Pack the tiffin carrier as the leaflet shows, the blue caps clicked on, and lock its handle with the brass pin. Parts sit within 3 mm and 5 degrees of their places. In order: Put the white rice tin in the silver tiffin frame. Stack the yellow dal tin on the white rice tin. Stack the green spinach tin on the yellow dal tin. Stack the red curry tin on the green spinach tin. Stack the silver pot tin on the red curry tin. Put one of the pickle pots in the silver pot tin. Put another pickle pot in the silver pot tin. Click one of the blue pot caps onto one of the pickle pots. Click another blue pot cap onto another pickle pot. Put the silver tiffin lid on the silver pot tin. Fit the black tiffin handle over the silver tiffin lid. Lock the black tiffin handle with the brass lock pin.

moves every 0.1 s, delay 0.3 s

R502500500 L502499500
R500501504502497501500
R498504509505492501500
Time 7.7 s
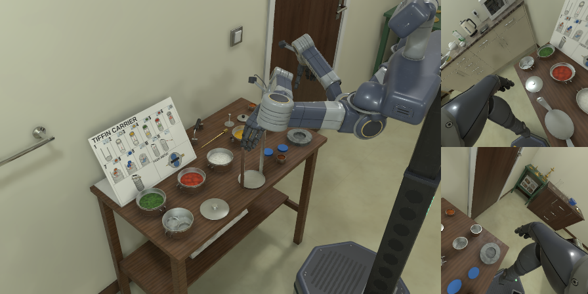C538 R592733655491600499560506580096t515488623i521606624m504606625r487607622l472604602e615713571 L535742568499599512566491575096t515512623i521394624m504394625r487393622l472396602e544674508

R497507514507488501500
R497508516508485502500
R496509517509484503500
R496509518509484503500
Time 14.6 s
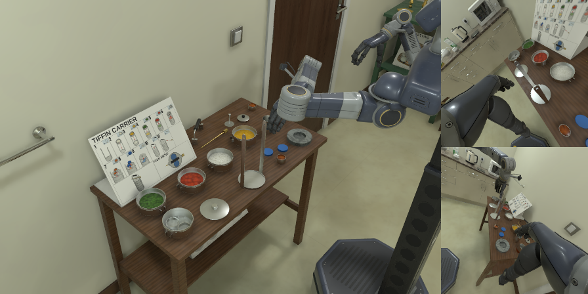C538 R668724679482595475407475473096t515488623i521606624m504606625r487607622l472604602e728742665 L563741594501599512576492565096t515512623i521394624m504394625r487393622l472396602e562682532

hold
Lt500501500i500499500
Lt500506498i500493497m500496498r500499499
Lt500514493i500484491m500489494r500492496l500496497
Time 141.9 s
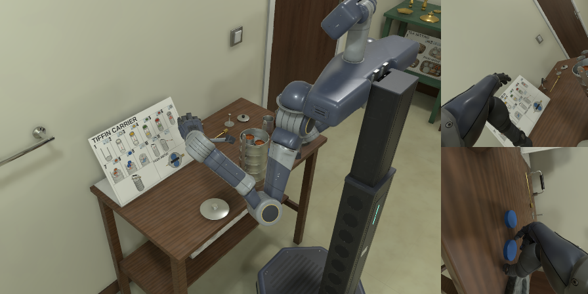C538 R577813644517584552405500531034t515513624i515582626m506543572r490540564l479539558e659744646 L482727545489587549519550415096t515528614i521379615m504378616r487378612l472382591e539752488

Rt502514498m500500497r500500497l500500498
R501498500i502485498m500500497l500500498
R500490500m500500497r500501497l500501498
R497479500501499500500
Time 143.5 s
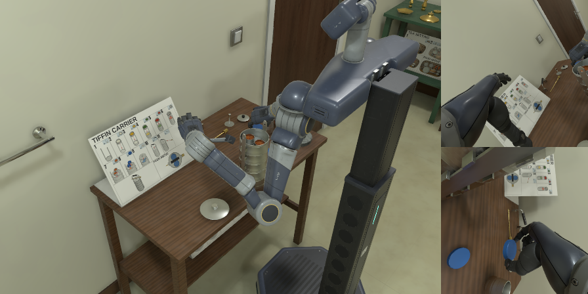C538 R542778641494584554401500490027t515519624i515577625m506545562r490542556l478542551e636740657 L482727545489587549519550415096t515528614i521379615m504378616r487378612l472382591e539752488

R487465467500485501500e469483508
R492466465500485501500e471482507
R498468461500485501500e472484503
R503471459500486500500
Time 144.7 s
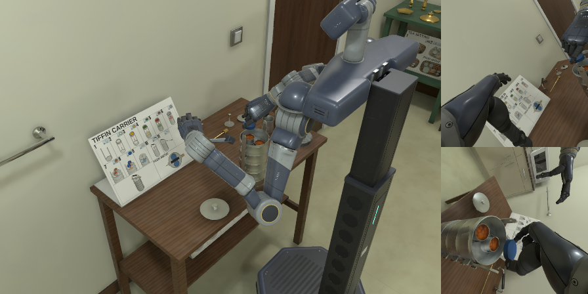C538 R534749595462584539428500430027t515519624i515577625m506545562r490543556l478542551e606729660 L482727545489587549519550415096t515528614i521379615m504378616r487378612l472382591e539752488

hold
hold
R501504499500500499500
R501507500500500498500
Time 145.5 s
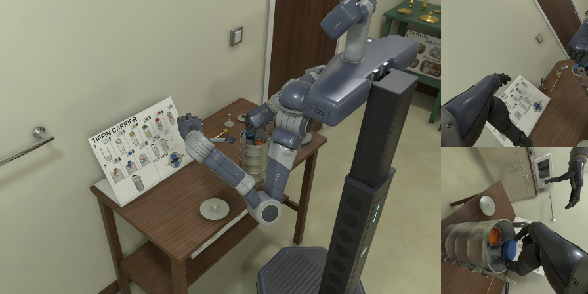C538 R534756595462584538430501429027t515519624i515577625m506545562r490543556l478542551e609731659 L482727545489587549519550415096t515528614i521379615m504378616r487378612l472382591e539752488

R501504500
R501504500
hold
Rt502514498
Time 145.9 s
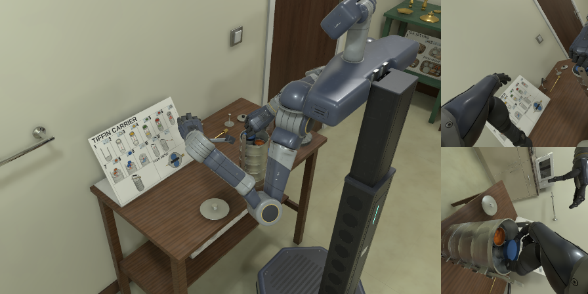C538 R534759595462584538430501429027t514519624i515577625m506545562r490543556l478542551e610732659 L482727545489587549519550415096t515528614i521379615m504378616r487378612l472382591e539752488

hold
hold
Rt501507499i501493499
Rt499500500i500501500
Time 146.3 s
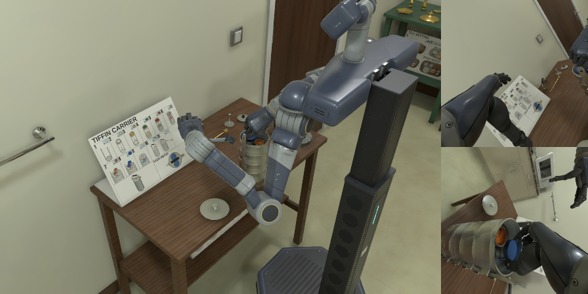C538 R534760595462584538430501429027t515519624i515577625m506545562r490543556l478542551e610732659 L482727545489587549519550415096t515528614i521379615m504378616r487378612l472382591e539752488

Rt499499500i500502500
Rt500498500i500502500
Rt500496500i500503500
hold
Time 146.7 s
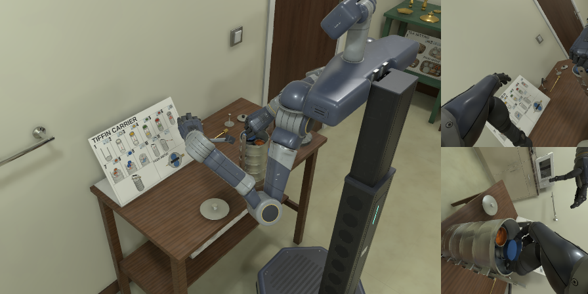C538 R534760595462584538430501429029t514517625i515579625m506545562r490543556l478542551e610732659 L482727545489587549519550415096t515528614i521379615m504378616r487378612l472382591e539752488

Rt500497500i500501500m500499503r500499502l500499502
Rm500498507r500499504l500499503
R502497500m500499508r501497505l501498506
R502493500m500500506r500499506l501500504
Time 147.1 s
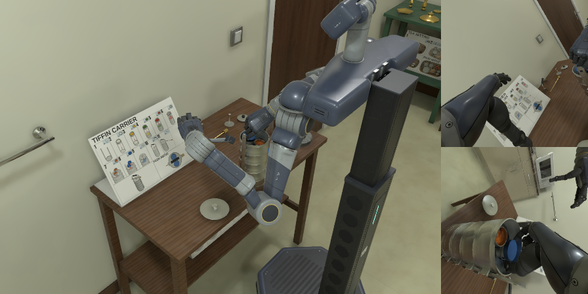C538 R534760595462584538430501429034t514514625i515581625m506545563r490543556l478541551e610732659 L482727545489587549519550415096t515528614i521379615m504378616r487378612l472382591e539752488

R501490500t501509500i500492500m500500506r500499506l501499505
R501489499t501503500i500498500m500500504
R502492499t501512499i501489499m500500501r500500501l500499501
Rt500504500i500495500m500500501r500500501l500500501
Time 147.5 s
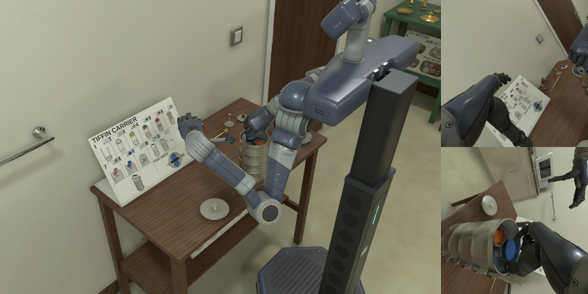C538 R534757595462584538430501429031t515515625i515579626m506543572r490540564l479540557e609731659 L482727545489587549519550415096t515528614i521379615m504378616r487378612l472382591e539752488

Rt500503500i500495500
Rt500501500i500498500m500501500
Rt500511498i501488498m500500498r500500498l501500498
Rt500506500i500493500m499500500r500501500l501500500
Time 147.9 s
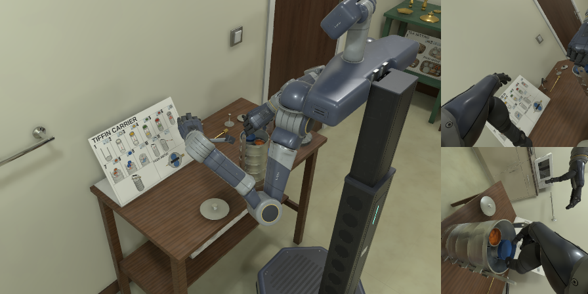C538 R534755595462584538430501428020t515523624i515571625m506543575r490540566l478539559e608731659 L482727545489587549519550415096t515528614i521379615m504378616r487378612l472382591e539752488

Rt500502500i500498500m500500501r500500501
Rt501511497i501490497m500500498r500500499l500500499
Rt500502500i500497500m500500501r500500501l500500501
Rt499501501i499500501m500500501r500500501l500500501
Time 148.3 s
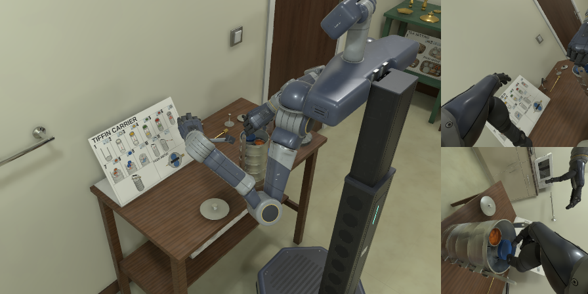C538 R534755595462584538430501429010t515529624i516564625m506543574r490540566l479539559e608731659 L482727545489587549519550415096t515528614i521379615m504378616r487378612l472382591e539752488

Rt499495502i499505502r500500501l500500501
Rt501510497i501491497m500500498r500500498l500500498
Rt500501500i500499500m500501500r500500499l500500499
Rt501508498i501493498m500500499r500500499
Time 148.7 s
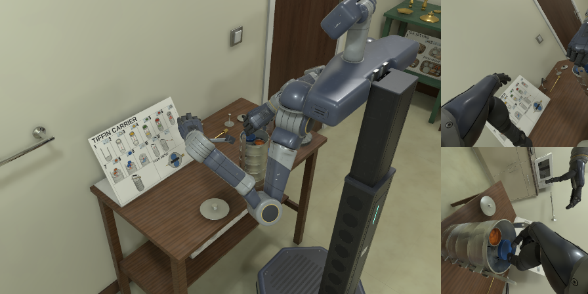C538 R534755595462584538430501429006t515532624i516562625m506543574r490540567l479539560e608731659 L482727545489587549519550415096t515528614i521379615m504378616r487378612l472382591e539752488

Rt501515495i502486495m500500497r500500497l500501498
Rt500501500i500499500m500499500r500500501l500500501
Rt499492503i499508503m500500502
hold
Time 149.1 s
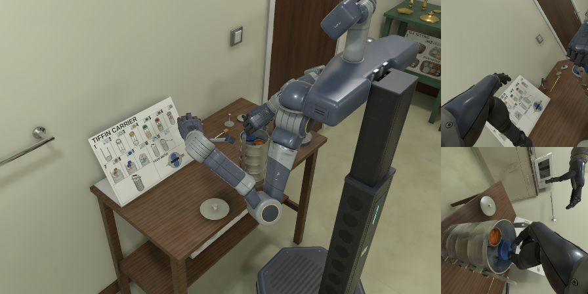C538 R534755595462584538430501429000t516541622i517552623m506544572r490540564l479539558e608731659 L482727545489587549519550415096t515528614i521379615m504378616r487378612l472382591e539752488

hold
Rt500498500
hold
R502503500
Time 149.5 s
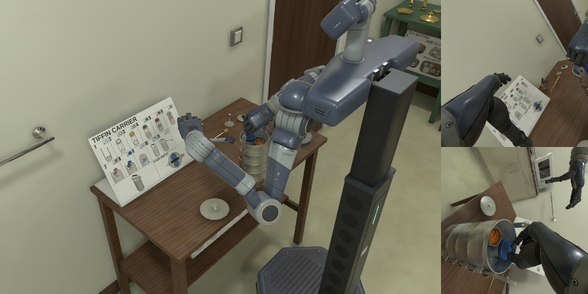C538 R534755595462584538430501429003t515534625i516560626m506544574r490540566l478539560e608731659 L482727545489587549519550415096t515528614i521379615m504378616r487378612l472382591e539752488

R502507500
R501509500
R502510500
R502513500
R501515501i500502500
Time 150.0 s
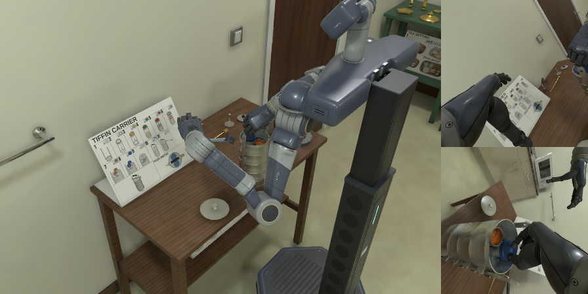C538 R534757594461584538430500429004t515533624i516559625m506544574r490540566l478539560e609732659 L482727545489587549519550415096t515528614i521379615m504378616r487378612l472382591e539752488

R502515501
Rt502501500
R502514501500500496500t503502500
Rt503508498i501495499m500500498r500500499l501500499
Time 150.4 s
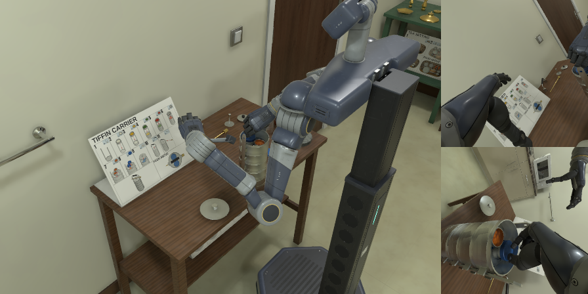C538 R534757594459583538430499429004t513533624i516559624m506544574r490540566l478539560e611733659 L482727545489587549519550415096t515528614i521379615m504378616r487378612l472382591e539752488

Rt503515495i502488496m500500497r500500497l501500497
Rt504518494i503485495m500500497
R503509501t502510497i502488496m500500497r500500497l501500497
R504504502t501504499i502492497
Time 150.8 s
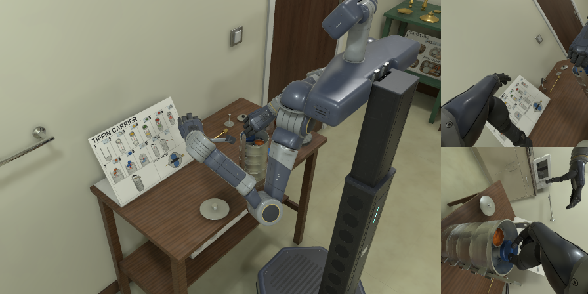C538 R533757594459583538430498428000t515540622i516558624m506544573r490540565l479539558e611733659 L482727545489587549519550415096t515528614i521379615m504378616r487378612l472382591e539752488

R504499502t500497501i500498499m500500499l500500499
R503495501t500491502i500503501m500500502r500500502l500500502
R502495500t499478503i498517502m500499504r500501503
Rt499471502i498526502r500501503l500500502
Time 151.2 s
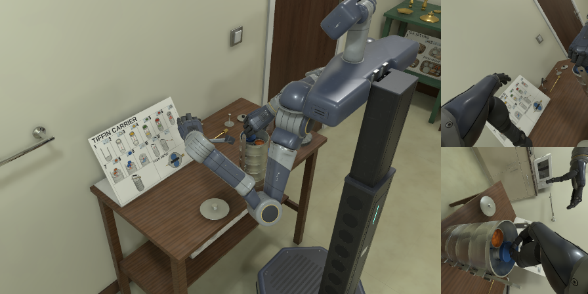C538 R534757594462584538430500429000t516544621i517555623m506544570r490540562l479539556e609732659 L482727545489587549519550415096t515528614i521379615m504378616r487378612l472382591e539752488

Rt500476501i499523501m500500502r500500502l500500502
Ri500512500
Rt500495500
hold
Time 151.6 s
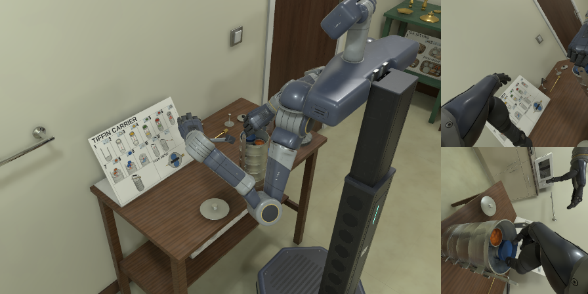C538 R534756594462584538430501429031t515515624i515579625m506543574r490540565l479539558e608731659 L482727545489587549519550415096t515528614i521379615m504378616r487378612l472382591e539752488

hold
hold
R501503500
R501507500e503500501
R502509500
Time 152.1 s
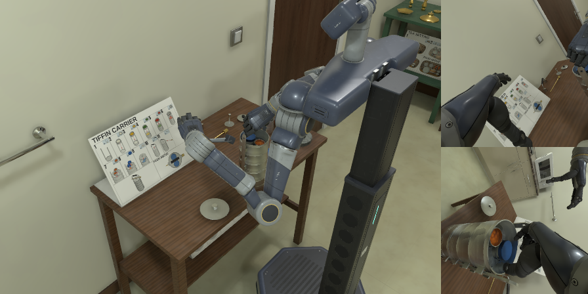C538 R534756594462584538430501429038t515510624i515583625m506544574r490540566l479539559e608731659 L482727545489587549519550415096t515528614i521379615m504378616r487378612l472382591e539752488

R502508500
hold
hold
R501500500
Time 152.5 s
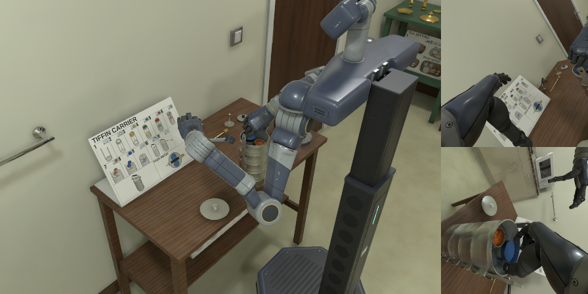C538 R534759594462584538430501429038t515510624i515583625m506544574r490540566l479539559e610732659 L482727545489587549519550415096t515528614i521379615m504378616r487378612l472382591e539752488

Rt500506500i500495500
hold
Rt500506500i500495500
Rt500504500i500495500
Rt500503500i500495500
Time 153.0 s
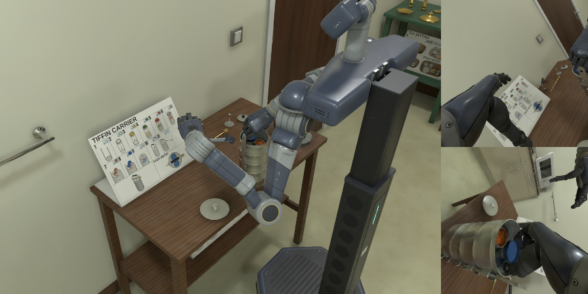C538 R534760594462584538430501429034t515513624i515580625m506544574r490540566l479539559e610732659 L482727545489587549519550415096t515528614i521379615m504378616r487378612l472382591e539752488

Rt500501500i500498500
Rt501506499i501494499m500500498r500500499l500500499
Rt501511498i501490498m500500497r500500497l500500497
R502497500i501490498m500500497l501500497
R502491500t501512498i501488498m500500497r500500497
R501487500m500500497r500500497l501501498
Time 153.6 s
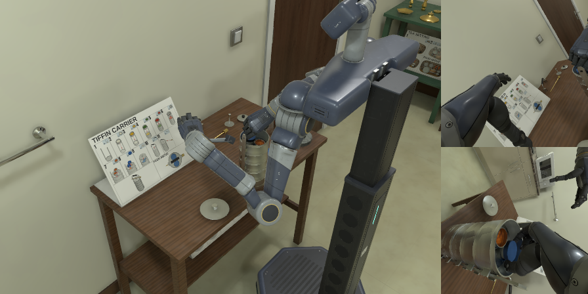C538 R534760594462584538430501429028t515517624i515576625m506544572r490540564l479539558e610732659 L482727545489587549519550415096t515528614i521379615m504378616r487378612l472382591e539752488

R501487500m500500497l500500498
R502490499m500500497r500500497l500500498
Rm500500497l500500498
Rt500512499m500500497r499501497l500501498
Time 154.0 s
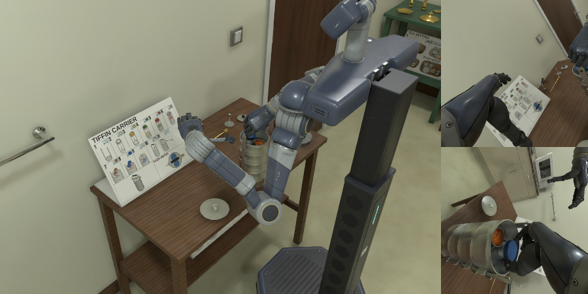C538 R534756594462584538430501429027t515517624i515576625m507544569r491540561l479540555e608730659 L482727545489587549519550415096t515528614i521379615m504378616r487378612l472382591e540752488

hold
Rm500501497l500501499
Rt500513498i501487498m500501498r500501499l500501499
R501505500t501522495i502478495r500502499
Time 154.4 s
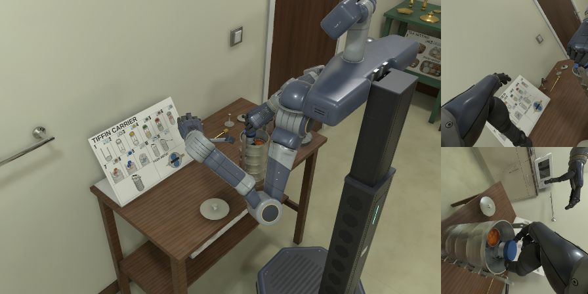C538 R534754594462584538430501429027t515517624i515576625m507544565r490540558l479540553e607730659 L482727545489587549519550415096t515528614i521379615m504378616r487378612l472382591e540752488

R501511501t502529492i504472492
R501512501
R501510500t501525494i503475494r500501499
R502506499t501510498i500489498r500500499
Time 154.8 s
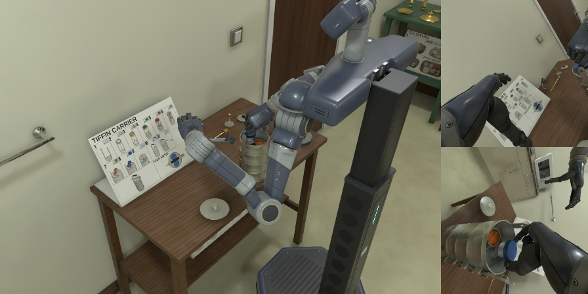C538 R534756594462584538430501429027t515518624i514575625m507545563r490542557l478541552e609731659 L482727545489587549519550415096t515528614i521379615m504378616r487378612l472382591e540752488

Rt500499500i499500500r500499500
Rt500498500i499502500
Rt500497500i500503500
Rt500497500i500504500
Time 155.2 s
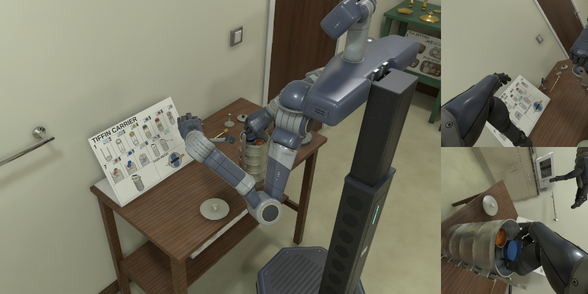C538 R534760594462584538430501429028t515518624i515576625m507545563r490543556l478541551e610733658 L482727545489587549519550415096t515528614i521379615m504378616r487378612l472382591e540752488

Rt500497500
Rt500497500m500499504r500499502l500500502
Rm500498507r500499506l500499503
R501494501t500499500m500499507l501497504
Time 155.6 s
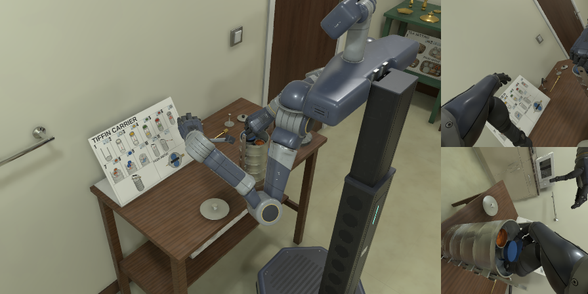C538 R534760594462584538430501429034t515514624i515580625m507545563r490542557l478541551e610733658 L482727545489587549519550415096t515528614i521379615m504378616r487378612l472382591e540752488

R501487501m500500506l501499505
R502480500m500501504r500500502l500500504
R502475499t500501500r500500502e487487504
R502469500r500500502l500500502e484482504
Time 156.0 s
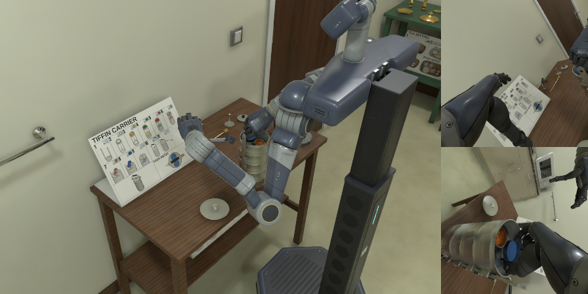C538 R534758594462584538430501429035t515512624i514581625m507543570r490541562l479539555e609732659 L482727545489587549519550415096t515528614i521379615m504378616r487378612l472382591e540752488

R502464501m500500501r500500502e482481503
R502469501r500500502e485484502
R501479500e490488501
R501489500
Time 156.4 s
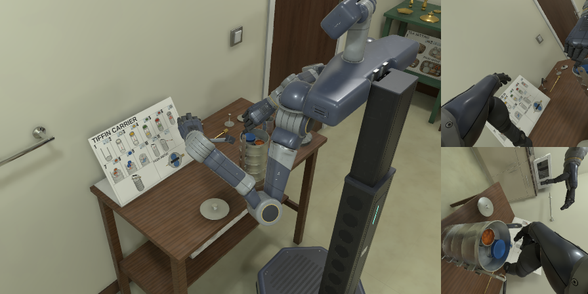C538 R534746595462584538430501429035t515512624i514581625m507544573r490541565l478539559e602725660 L482727545489587549519550415096t515528614i521379615m504378616r487378612l472382591e539752488

R502496500
hold
hold
R505503509497504499500t500498500i500503500
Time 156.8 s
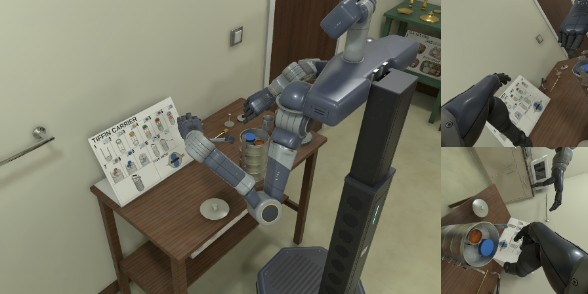C538 R534738594462584538430501428035t515512624i514581625m507544574r490541566l478539560e599721660 L482727545489587549519550415096t515528614i521379615m504378616r487378612l472382591e540752488

R510506519493507497500t500493500i500507500
R515508526491510496500
R518510531490512495500
R518511532489512495500
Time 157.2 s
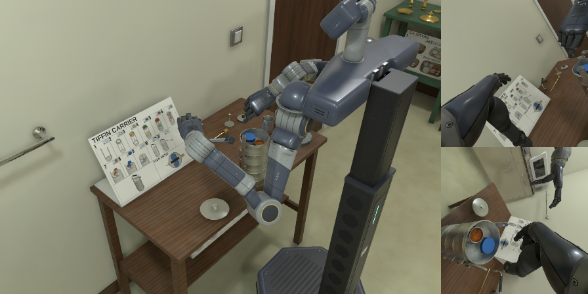C538 R536740598466587536426499432039t515510624i514584625m507544574r490541566l478539560e605724662 L482727545489587549519550415096t515528614i521379615m504378616r487378612l472382591e540752488

R517511532489512495500e544514501
R517511532489513494500e543512499
R518512533489513494500e541512494
R518511533489512494500
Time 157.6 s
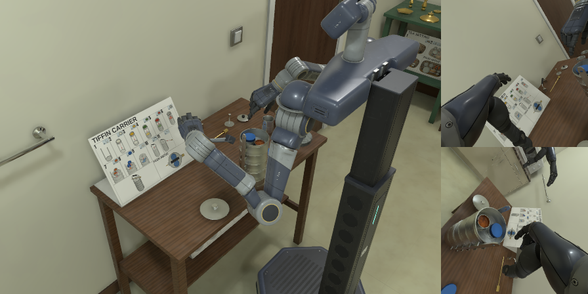C538 R544745612479594526415495448045t515506624i514588625m507544574r490541566l478539560e624731663 L482727545489587549519550415096t515528614i521379615m504378616r487378612l472382591e539752488

R518511532489512494500
R517513532489513495500
R516515531489513495500
R515518527488513495500
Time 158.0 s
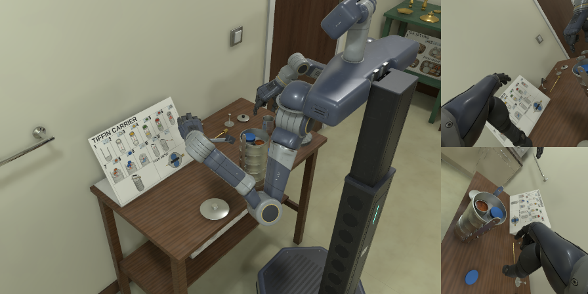C538 R552750626491599512406496466045t515506624i514588625m507544574r490541566l478539560e642737659 L482727545489587549519550415096t515528614i521379615m504378616r487378612l472382591e539752488

R513521524488512496500
R511526520488512497500e520513479
R509531516489513498500e517514475
R507537511489513499500e513518470
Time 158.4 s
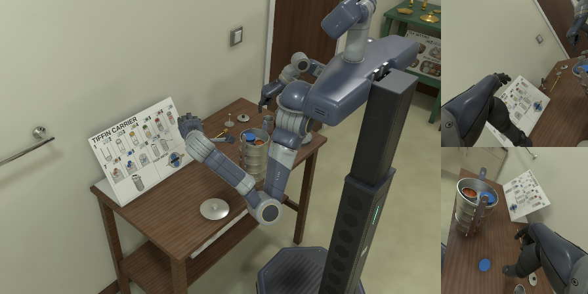C538 R558758638498600494401498486045t515506624i514588625m507544574r490541566l478539560e653743651 L482727545489587549519550415096t515528614i521379615m504378616r487378612l472382591e539752488

R504541507488513500500e510520466
R503544504488513501500e507519464
R502546502489512502500
R502546501489512502500
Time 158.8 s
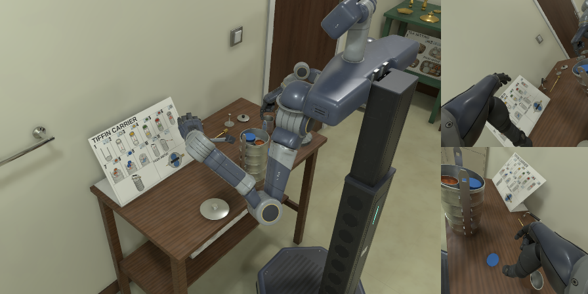C538 R561775643497597476400499506045t515506624i514588625m507544574r490541566l478539560e660750638 L482727545489587549519550415096t515528614i521379615m504378616r487378612l472382591e539752488

R502544501489512501500
R501535501491510501500
R501525501494507501500
R501513500497504500500
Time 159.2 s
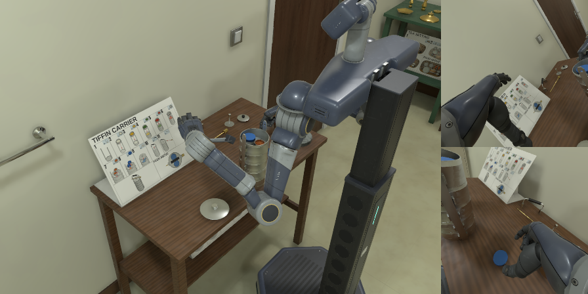C538 R561795643489591460403499525045t515506624i514588625m507544574r490541566l478539560e660757622 L482727545489587549519550415096t515528614i521379615m504378616r487378612l472382591e539752488

hold
R501499500
hold
R501500499
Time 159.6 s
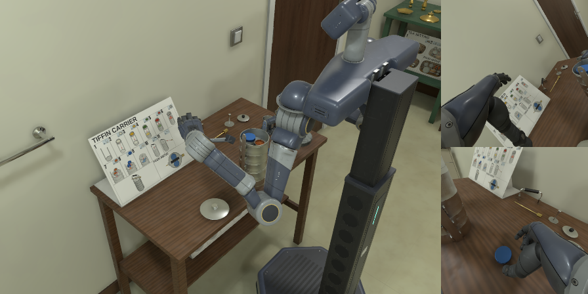C538 R561802643485588455405500532045t515506624i514588625m507544574r490541566l478539560e659758619 L482727545489587549519550415096t515528614i521379615m504378616r487378612l472382591e539752488

R500507496500499500500
R499515493
R498519490e502499501
R498520490e506496507
R499516493e505496508
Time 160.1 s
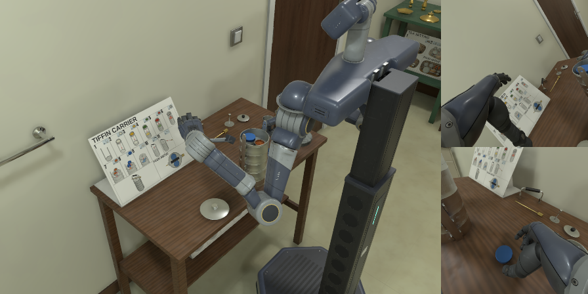C538 R560805641486588455405500531045t515506624i514588625m507544574r490541566l478539560e659759618 L482727545489587549519550415096t515528614i521379615m504378616r487378612l472382591e539752488

R500511496e503497506
R500505497
hold
hold
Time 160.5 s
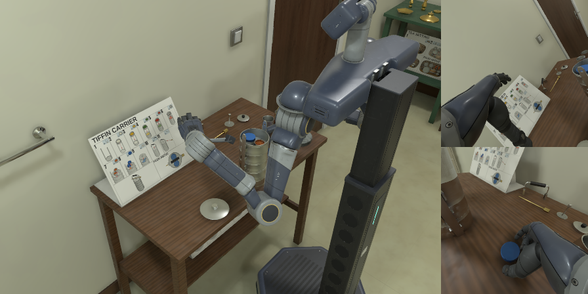C538 R559812638486588455405500531045t515506624i514588625m507544574r490541566l478539560e661757621 L482727545489587549519550415096t515528614i521379615m504378616r487378612l472382591e539752488

Rt500505500i500495500
R501500500500500501500t500506500i500494500
hold
Rt500505500i501495500
Ri500495500
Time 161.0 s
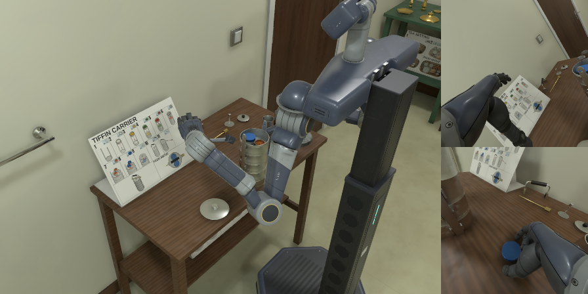C538 R559813638486588455405500531042t515507624i515586625m507544574r490541566l478539560e661757621 L482727545489587549519550415096t515528614i521379615m504378616r487378612l472382591e539752488

Rt499504500i500495500
Rt499504500i500495500
Rt499504500i500495500
Rt499504500i500495500
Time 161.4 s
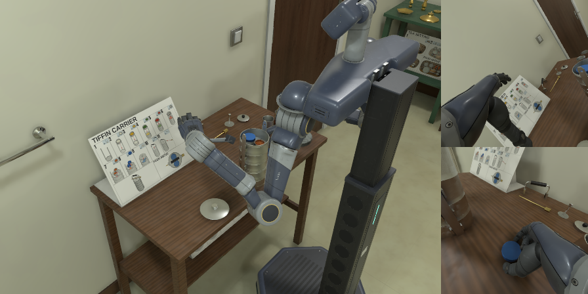C538 R559813638486588455405500531035t516511624i515579625m507544574r490541566l478539560e661757621 L482727545489587549519550415096t515528614i521379615m504378616r487378612l472382591e539752488

Rt499505500i500495500
hold
Rt500510499i501491499m500500497r500500497l501500498
Rt500515498i502487497
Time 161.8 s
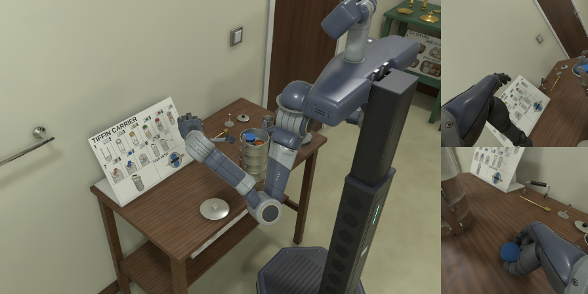C538 R559813638485588455405500531031t516513625i515574626m507544574r490541566l478539560e661757621 L482727545489587549519550415096t515528614i521379615m504378616r487378612l472382591e539752488

Rm500500497r500500497l501500497
Rt500517498i501485497m500500497r500500497
Rm500500497r500500497l500500498
Rm500500497r500500497l500500498
R501499499
